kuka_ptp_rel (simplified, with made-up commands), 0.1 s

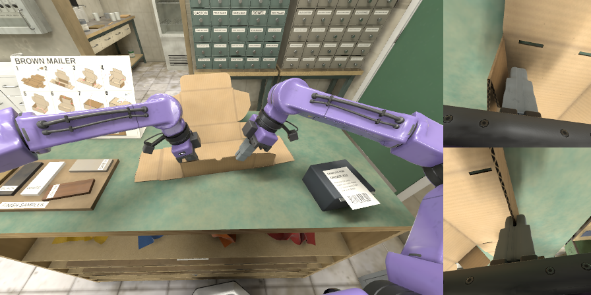R joints 116 56 78 109 -30 -86 -15, 462 -127 74, -1 48 -88, -100 -1 1, 2. L joints 122 25 66 96 -32 -79 -8, 488 15 33, 0 -25 -97, 100 0 0, 0. Torso joints 615. Base. Head -9 45. Camera 130 -14 454, 70 -11 -71, -16 -99 0

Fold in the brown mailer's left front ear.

R: PTP_REL {A1 0.02, A2 -0.07, A3 0.00, A4 0.00, A5 -0.01, A6 0.01, A7 0.06}
R: GRIP(0.3)
L: PTP_REL {A1 -1.21, A2 2.76, A3 0.05, A4 -0.77, A5 0.26, A6 0.14, A7 -2.87}
